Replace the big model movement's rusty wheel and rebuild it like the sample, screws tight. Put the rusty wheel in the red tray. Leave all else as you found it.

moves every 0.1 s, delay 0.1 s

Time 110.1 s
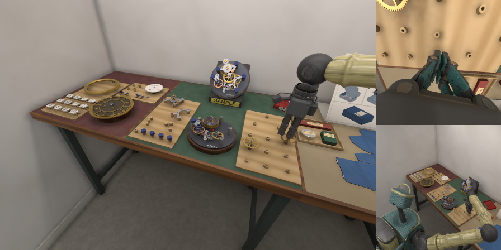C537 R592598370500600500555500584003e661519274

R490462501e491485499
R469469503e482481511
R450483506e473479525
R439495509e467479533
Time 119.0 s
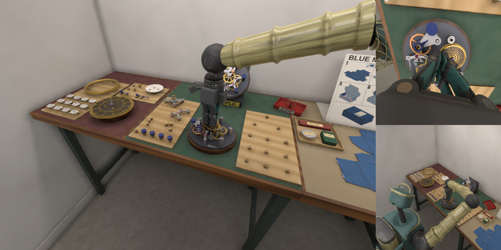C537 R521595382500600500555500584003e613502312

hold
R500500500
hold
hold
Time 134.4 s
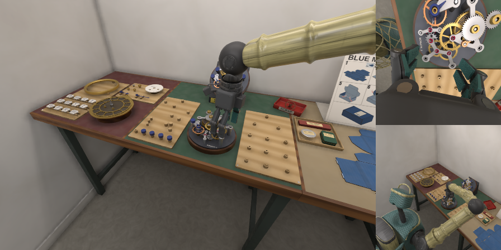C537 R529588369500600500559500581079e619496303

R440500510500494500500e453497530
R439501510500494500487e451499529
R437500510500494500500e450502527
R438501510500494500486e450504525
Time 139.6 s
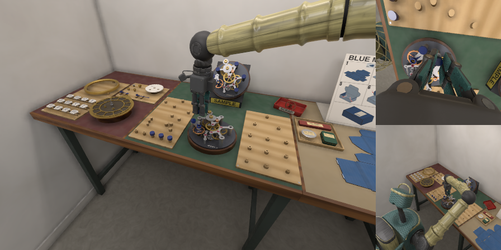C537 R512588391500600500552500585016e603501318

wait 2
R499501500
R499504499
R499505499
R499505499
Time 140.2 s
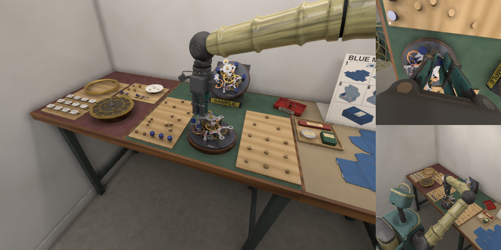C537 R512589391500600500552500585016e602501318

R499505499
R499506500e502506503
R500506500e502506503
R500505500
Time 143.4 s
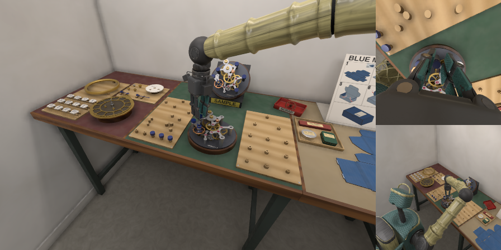C537 R510592395500600499587501548023e595498319

R498500488
R505499480
R509499475
R508499477e517495488
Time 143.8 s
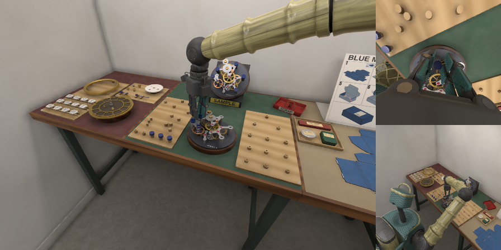C537 R511592390501600500587499548023e597495315

R509499487
R509499499
R501500511
R494500520
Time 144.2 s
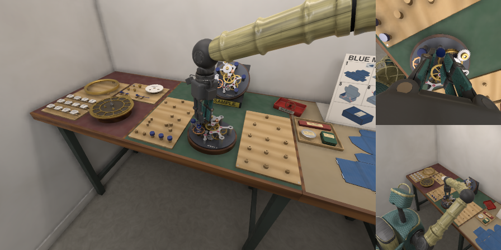C537 R515592387500600500587500548023e601495313

R491500525
R491500523
R490500513
R491500501e494500502
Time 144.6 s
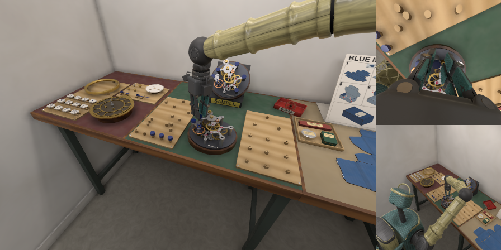C537 R511592395500600499587501549023e595498318

R498500488e504497495
R506500480
R509500475
R508499477
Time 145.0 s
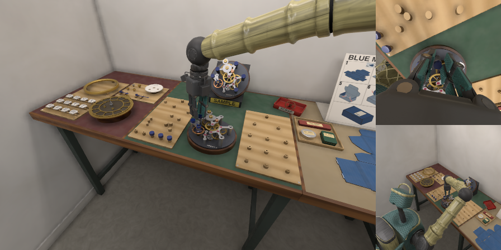C537 R510592392501600500587499549023e596496317

R509499488
R509499499
R502500511e502507506
R494501520
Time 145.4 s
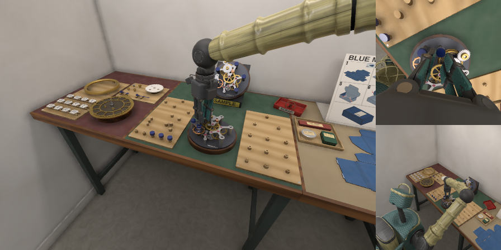C537 R515592387500600500587500549023e600495314

R490501525
R491500523
R491500512
R491501501
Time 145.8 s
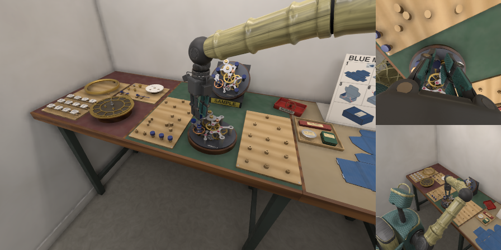C537 R511592395500600499587501549023e596498318

R497500489
R505499481e512494490
R509499475e517495488
R510499476
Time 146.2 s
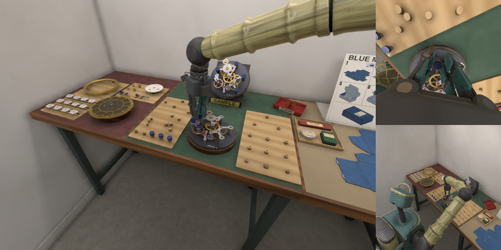C537 R511592391501600500587499549023e598496315

R510499486
R509499497
R502500510
R494501520
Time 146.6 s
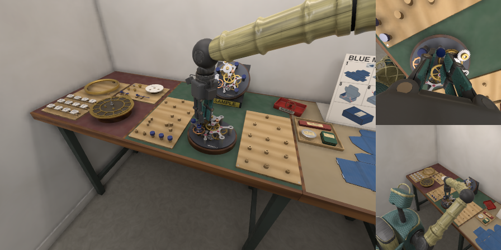C537 R515592387500600500587500549024e600495314

R490501526
R489501525
R489501515e489505509
R491501502
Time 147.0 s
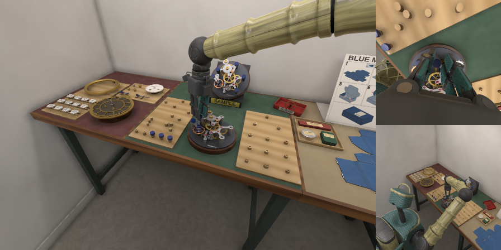C537 R510592395500600499587501549023e594498319

R499500489
R507499482501496500500
R507499486500478501500e520507497
R505499494499461501477e522519506
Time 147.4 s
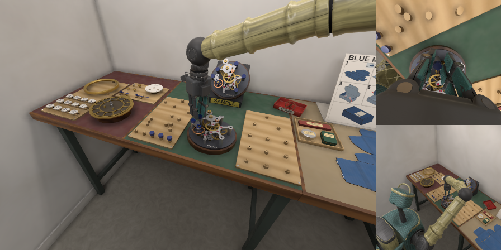C537 R511592391501600501584499554023e598498317

R502501500499470500500e513516507
hold
hold
R499500500500503500500
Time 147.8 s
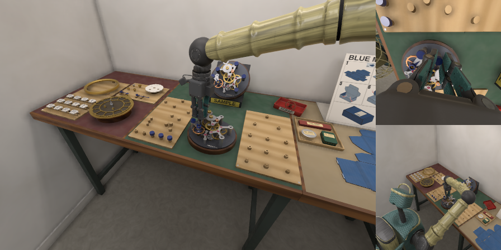C537 R512592391500600500561500579016e602501319

R500500500500517500500
R500500500500530500500
R500500500500523500500e492491496
R500500500500510500500
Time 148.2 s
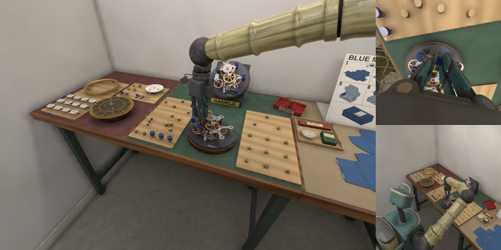C537 R512592391500600500577500564016e599498317

hold
hold
R500500500500510500500
R500500500500517500510
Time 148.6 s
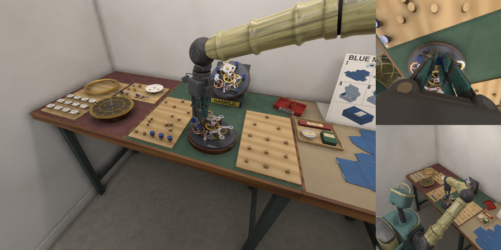C537 R512592391500600500583500556016e598497316

R500500500500513499505
hold
hold
R500499500
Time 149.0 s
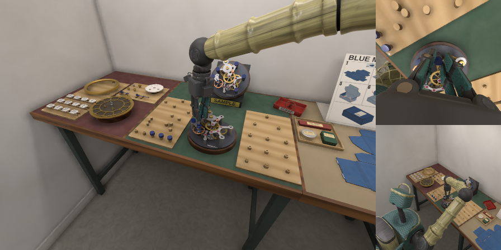C537 R512592391500600500590500543021e596495316

R499493500
R496488499500499500500e502499498
R484490495500493500500
R470495491500486500500
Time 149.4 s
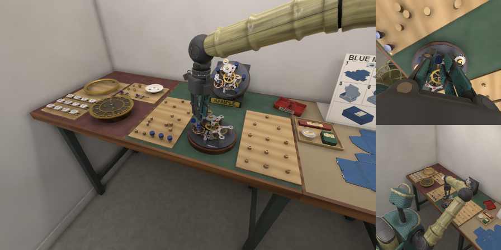C537 R511589391500600500590500544021e596494315

R456498487500481500500
R447499485500477500503e474505515
R445500484500475500500e473509517
R446501484499475501500
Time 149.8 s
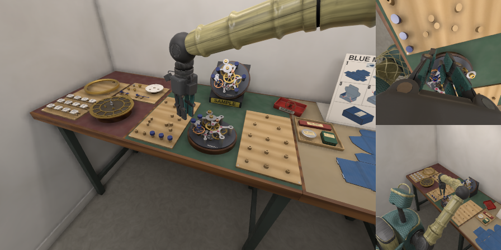C537 R494588386501600500575499567024e588495319

R446502484499476501500
R449505485500477501500e468510515
R461517488500483500500e476514515
R476526493500489500500
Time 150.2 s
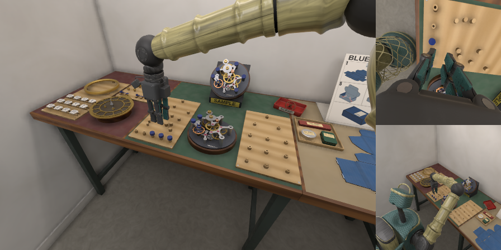C537 R471589379500600500546500589024e574499326

R489524497500494501500
R496517498
R500508499
R501502500
